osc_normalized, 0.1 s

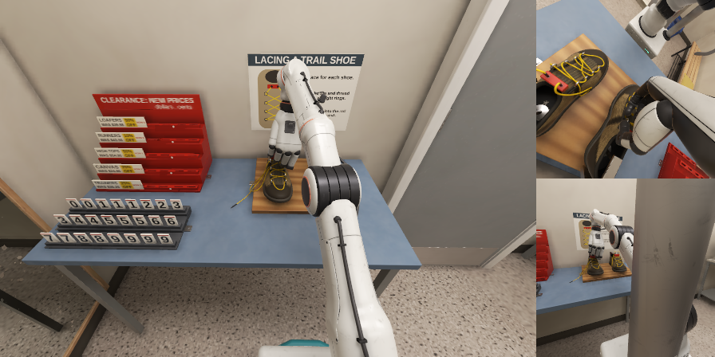R 720 102 123, 38 13 -92, -92 -1 -38, 4, tips 24 48 155, 25 85 157, 9 61 105, -14 57 94, -30 56 85. Base. Camera 28 158 587, 78 1 -63, 2 -100 0

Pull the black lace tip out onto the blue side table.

[0.003, 0.001, -0.001, 0.000, 0.000, 0.000, 0.95, 0.000, 0.000, 0.000, 0.000, 0.000, 0.000, 0.000, 0.000, 0.000, 0.000, 0.000, 0.000, 0.000, 0.000, 0.000, 0.000, 0.000, 0.000]
